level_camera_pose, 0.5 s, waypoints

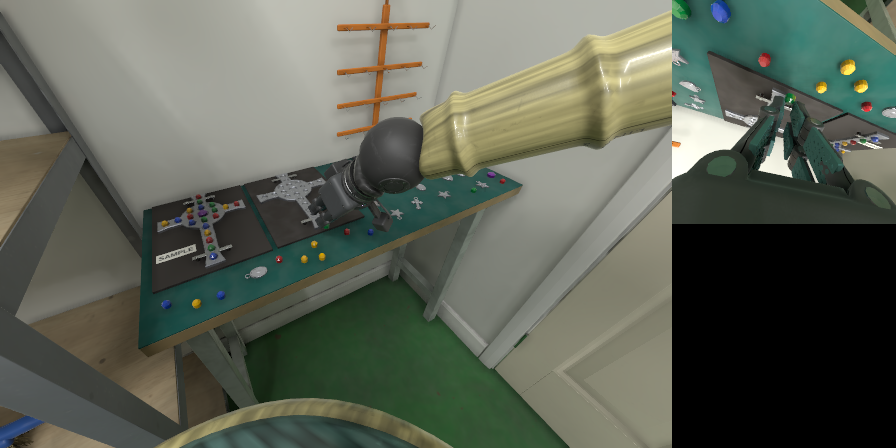R -25 307 404, -41 75 51, -77 0 -63, 11. Camera 369, 0 64 77, 100 0 0
R494577351459575551423500437011

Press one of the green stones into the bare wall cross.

R486577364449575542436500423000
